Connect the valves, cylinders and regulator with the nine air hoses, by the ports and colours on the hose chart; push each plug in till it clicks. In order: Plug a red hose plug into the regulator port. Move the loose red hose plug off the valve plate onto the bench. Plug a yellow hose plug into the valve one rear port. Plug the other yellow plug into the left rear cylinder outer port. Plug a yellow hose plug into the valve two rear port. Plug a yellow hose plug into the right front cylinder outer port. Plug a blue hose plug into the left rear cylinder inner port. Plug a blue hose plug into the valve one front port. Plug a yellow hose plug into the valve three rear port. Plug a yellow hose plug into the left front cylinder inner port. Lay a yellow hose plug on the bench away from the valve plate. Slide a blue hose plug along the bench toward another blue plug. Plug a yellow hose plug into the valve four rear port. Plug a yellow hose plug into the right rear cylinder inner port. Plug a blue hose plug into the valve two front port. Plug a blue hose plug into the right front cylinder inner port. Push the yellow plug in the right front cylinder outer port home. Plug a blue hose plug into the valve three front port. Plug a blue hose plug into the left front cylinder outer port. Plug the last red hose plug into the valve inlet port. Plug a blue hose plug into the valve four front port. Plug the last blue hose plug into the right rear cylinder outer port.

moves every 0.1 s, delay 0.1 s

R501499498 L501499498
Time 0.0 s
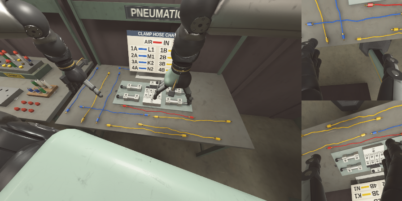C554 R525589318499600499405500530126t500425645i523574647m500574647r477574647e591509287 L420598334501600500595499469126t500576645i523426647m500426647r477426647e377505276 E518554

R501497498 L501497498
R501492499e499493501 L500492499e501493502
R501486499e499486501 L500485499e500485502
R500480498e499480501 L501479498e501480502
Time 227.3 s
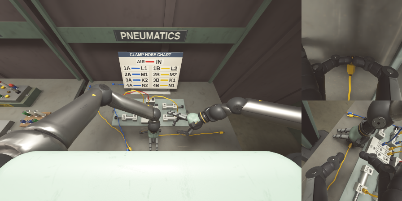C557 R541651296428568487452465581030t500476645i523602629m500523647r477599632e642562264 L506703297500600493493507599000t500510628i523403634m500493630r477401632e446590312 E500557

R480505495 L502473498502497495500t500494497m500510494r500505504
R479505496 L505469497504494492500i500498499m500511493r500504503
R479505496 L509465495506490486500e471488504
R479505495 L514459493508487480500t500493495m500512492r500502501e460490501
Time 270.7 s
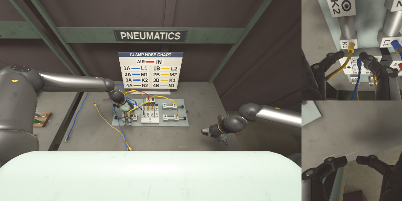C557 R596670289499600500595501469015t500482629i523601630m500515630r477602629e646557251 L466677335531595493517502599023t500525645i523403634m500483646r477402633e394562306 E500557

Li500505504m500518493r500507505
Lm500517491
Li500497498m500513492r500495497
Li500500499
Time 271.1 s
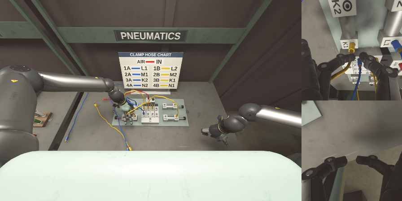C557 R596670290499600500595501469015t500482629i523601630m500515630r477602629e646557252 L466677335532595493517502599005t500525645i523410639m500502637r477414642e394562306 E500557

Li500501500
Li500503502r500498498
Li500508504
Li500508504r500498499
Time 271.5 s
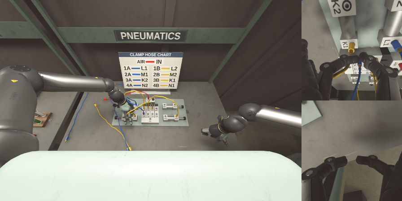C557 R596670290499600500595501469015t500482629i523601630m500515630r477602629e646557252 L466677335532595493517502599000t500524645i523411640m500508633r477412641e394562306 E500557

Li500504502r500495497
Li500505502r500495497
L498498500i500505502r500498498
L491490505i500505501
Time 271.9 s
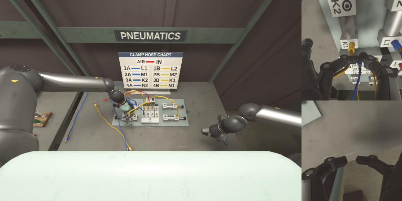C557 R596670290499600500595501469015t500482629i523601630m500515630r477602629e646557252 L465677335532595493517502599000t500524645i523421645m500508633r477410640e394562306 E500557

L483480511i500505501r500499499
L479475514i500505501r500495497
L478475514i500506501
L479475515i500506501r500495496
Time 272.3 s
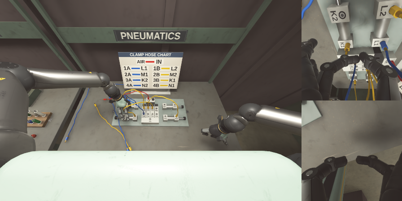C557 R596670290499600500595501469015t500482629i523601630m500515630r477602629e646557252 L459669340532595493517501599000t500524645i523426646m500508633r477413642e391558304 E500557

L481477513i500506501r500497498
L487484508i500506500
L492491503i500506500
Li500506500r500495497
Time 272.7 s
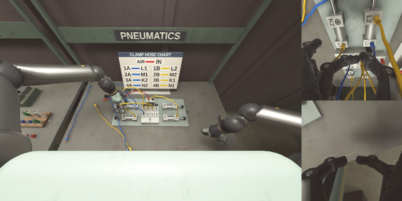C557 R596670289499600499595501469015t500482629i523601630m500515630r477602629e646557251 L453663345531595494516501599000t500524645i523435647m500508633r477415642e388553302 E500557

L496495498
Lr500496497
hold
Lr500498498
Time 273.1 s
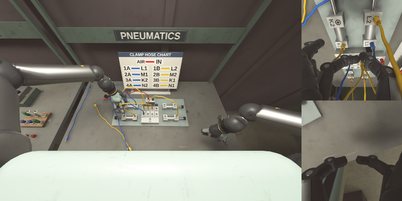C557 R596670289499600500595501469015t500482629i523601630m500515630r477602629e646557251 L453663344531595495516500599000t500524645i523439647m500508633r477416643e387553302 E500557

Lr500500499
Lr500502500
Lr500502500
Lr500502500
Lr500502500
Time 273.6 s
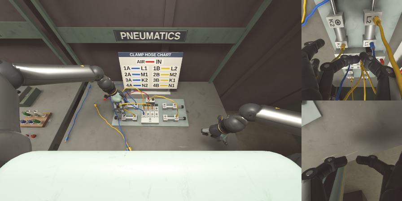C557 R596670289499600499595501469015t500482629i523601630m500515630r477602629e646557251 L453663344531595495516500599000t500525645i523439647m500508633r477423646e387553302 E500557

Lr500502500
Lr500502499
Lr500501499
Lr500501499
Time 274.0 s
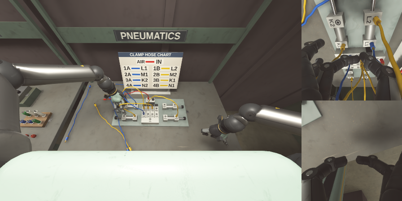C557 R596670289499600499595501469015t500482629i523601630m500515630r477602629e646557251 L453663344531595495516500599000t500525645i523439647m500508633r477431648e387553302 E500557

Lr500501499
Lr500501498
Lr500501498
Lr500501498
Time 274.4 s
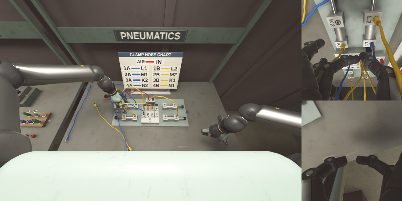C557 R596670289499600499595501469015t500482629i523601630m500515630r477602629e646557251 L453663344531595495516500599000t500525645i523439647m500508633r477440648e387553302 E500557

hold
hold
hold
hold
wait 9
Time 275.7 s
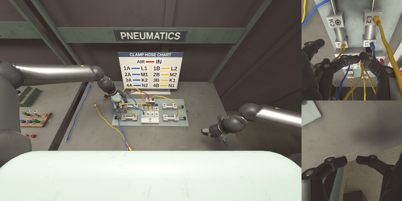C557 R596670289499600499595501469015t500482629i523601630m500515630r477602629e646557251 L453663344531595495516500599000t500525645i523439647m500508633r477444648e387553302 E500557

hold
hold
hold
hold
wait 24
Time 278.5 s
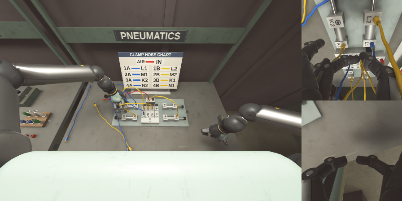C557 R596670289499600499595501469015t500482629i523601630m500515630r477602629e646557251 L453663345531595495516500599000t500525645i523439647m500508633r477444648e387553302 E500557

hold
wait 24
L510493494
L523490489
L528489487
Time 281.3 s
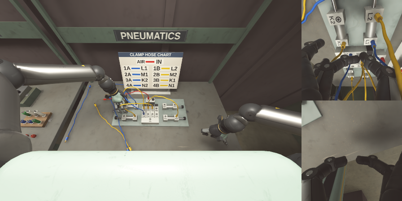C557 R596670289499600499595501469015t500482629i523601630m500515630r477602629e646557251 L457662343531595495516500599000t500525645i523439647m500508633r477443648e388553302 E500557

L530489487e514496511
L530490487e515496511
L528491488e515497511
L517493492e510498508
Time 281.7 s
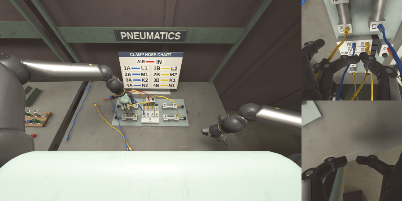C557 R596669290499600499595501469015t500482629i523601630m500515630r477602629e646557252 L469658339532595494516501599000t500525645i523439647m500508633r477442647e393551306 E500557

L506495496e504500502
hold
hold
hold
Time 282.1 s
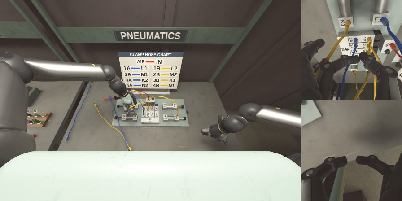C557 R596670289499600499595501469015t500482629i523601630m500515630r477602629e646557251 L473657337532595494517501599000t500525645i523439647m500508633r477442647e395551307 E500557

hold
L504487498
L509478498
L511473499
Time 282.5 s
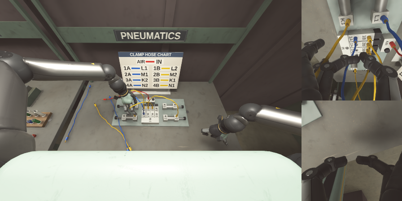C557 R596670289499600499595501469015t500482629i523601630m500515630r477602629e646557251 L474655337532595494517501599000t500525645i523439647m500508633r477443648e395551307 E500557

L511472498
L510476498
L510478499
L511477501
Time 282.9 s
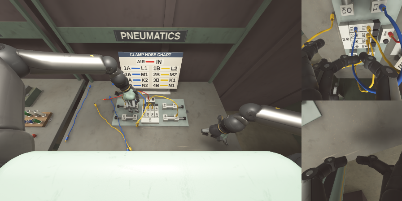C557 R596670290499600500595501469015t500482629i523601630m500515630r477602629e646557252 L479644338532594493517502599000t500525645i523439647m500508633r477440647e396546309 E500557

L509479499
L505486499
hold
L499499498
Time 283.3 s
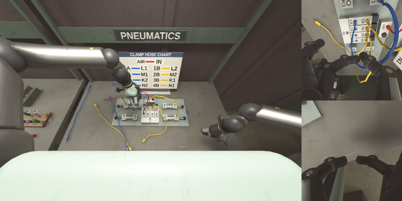C557 R596670290499600500595501469015t500482629i523601630m500515630r477602629e646557252 L482637338532595493517502599000t500525645i523439647m500508633r477440647e398542310 E500557

hold
hold
hold
hold
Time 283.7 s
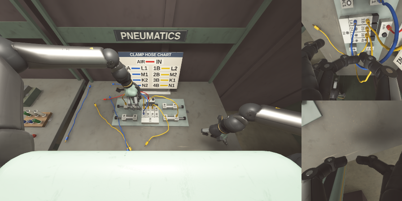C557 R596670290499600500595501469015t500482629i523601630m500515630r477602629e646557252 L483637338532595493517502599000t500525645i523439647m500508633r477440647e398542310 E500557

hold
L499499499
hold
hold
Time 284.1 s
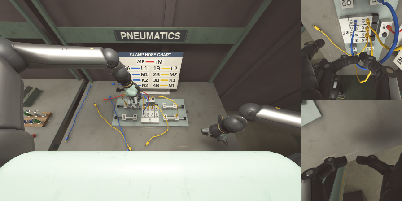C557 R596670290499600500595501469015t500482629i523601630m500515630r477602629e646557252 L483637338532595493517502599000t500525645i523439647m500508633r477440647e398542310 E500557

hold
hold
hold
hold
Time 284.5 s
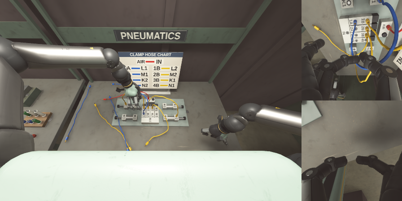C557 R596670290499600500595501469015t500482629i523601630m500515630r477602629e646557252 L483637338532595493517502599000t500525645i523439647m500508633r477440647e398542310 E500557

hold
L496490495e496490497
L492481492e491486493
L490477490
